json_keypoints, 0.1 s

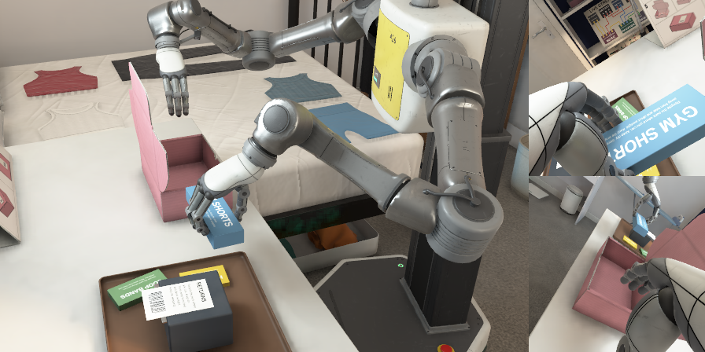R 634 -149 919, 0 9 -100, -7 99 9, 104, tips 7 -23 126, 25 126 126, 7 126 128, -11 126 123. L 574 405 926, 5 -11 -99, -97 -24 -3, 54, tips 13 -15 134, 25 -86 135, 7 -86 135, -11 -86 131. Base. Camera 632 1354 1578, -13 -85 -51, -99 14 1
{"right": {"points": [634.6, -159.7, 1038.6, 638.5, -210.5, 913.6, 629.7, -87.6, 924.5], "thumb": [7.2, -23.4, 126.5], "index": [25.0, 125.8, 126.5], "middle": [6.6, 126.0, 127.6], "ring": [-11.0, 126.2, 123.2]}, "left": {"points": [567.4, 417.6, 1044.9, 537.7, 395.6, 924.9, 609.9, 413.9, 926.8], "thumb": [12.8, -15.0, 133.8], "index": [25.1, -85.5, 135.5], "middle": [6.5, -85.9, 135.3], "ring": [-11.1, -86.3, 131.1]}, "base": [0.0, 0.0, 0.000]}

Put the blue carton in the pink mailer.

{"right": {"points": [634.9, -160.1, 1038.2, 638.8, -210.6, 913.2, 630.1, -87.9, 924.3], "thumb": [7.6, -23.0, 126.4], "index": [25.0, 125.9, 126.4], "middle": [6.6, 125.7, 127.6]}, "left": {"points": [563.4, 364.5, 1043.6, 539.9, 343.4, 924.1, 597.6, 357.9, 925.0], "thumb": [12.8, -33.0, 131.0], "index": [23.7, -75.3, 133.8], "middle": [5.9, -80.8, 134.8], "ring": [-11.1, -83.6, 131.3]}, "base": [0.0, 0.2, 0.000]}
